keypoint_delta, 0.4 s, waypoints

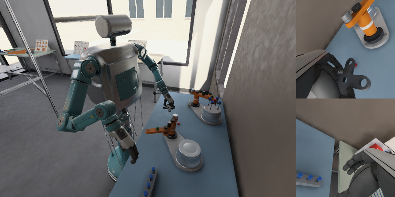R -100 538 408, 0 100 0, 70 0 -72, 59, tips 15 10 124, 21 84 125, 4 84 126. L 162 744 1027, 1 100 0, -71 1 70, 23, tips 16 -20 106, 17 -73 107, 6 -45 63. Base. Camera 852, -1 53 85, 100 3 0

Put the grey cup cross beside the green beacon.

R500500500496501504503501497t500499500i500500500m500500500 L462436428513499491486499507t501496499i501505499m500500500 B500500500
